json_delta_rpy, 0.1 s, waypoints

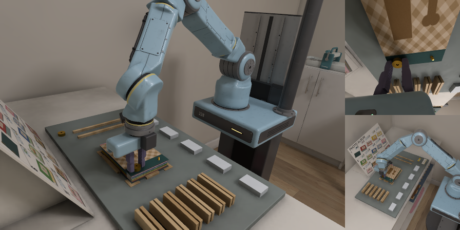R 630 150 57, 0 1 -100, -100 -7 0, 21. Base. Camera 902 558 410, -61 -67 -41, -76 65 6

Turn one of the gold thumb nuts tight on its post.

{"arm": {"position": {"x": 2.4, "y": 8.1, "z": 0.0}, "rotation": {"roll": 0.0, "pitch": 0.0, "yaw": -39.5}, "grip": 0.19}, "base": {"forward": 0.1, "left": 0.3, "turn_left": 0.0}}
